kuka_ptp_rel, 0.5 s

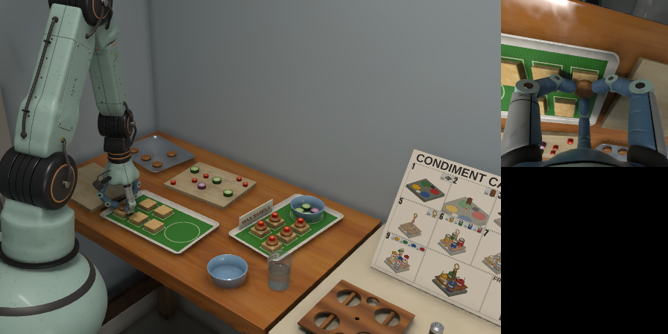R joints -18 17 142 -14 13 -38, 259 96 820, 0 0 -100, 35 94 0, 26, tips 0 -22 132, 18 10 132, -18 10 132. Torso joints 236. Base. Camera -595 -939 1663, 71 51 -48, 60 -80 3

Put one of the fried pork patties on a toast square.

PTP_REL {A1 0.00, A2 -0.04, A3 0.06, A4 -0.09, A5 -0.03, A6 0.10}
GRIP(35.8)
SET_thumb({thumb_x 0.0, thumb_y -11.3, thumb_z 3.0})
SET_index({index_x 11.6, index_y 6.9, index_z 3.1})
SET_middle({middle_x -12.0, middle_y 7.7, middle_z 4.1})
